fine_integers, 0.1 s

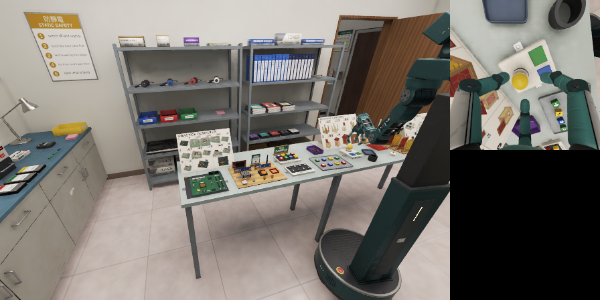R 527 -160 118, -1 2 -100, -67 74 2, 62, tips 0 -40 152, 34 20 152, -34 19 153. Base. Camera -782 1083 810, 88 -9 -46, -11 -99 -2
52731,-15991,11773,-11226,29333,275,6196,0,-3971,15235,3393,1959,15230,-3373,1947,15260,0,0,0

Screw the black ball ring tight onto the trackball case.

48885,-19004,11067,-10899,29643,818,7185,0,-4434,15230,3821,2202,15223,-3882,2179,15253,0,0,-1
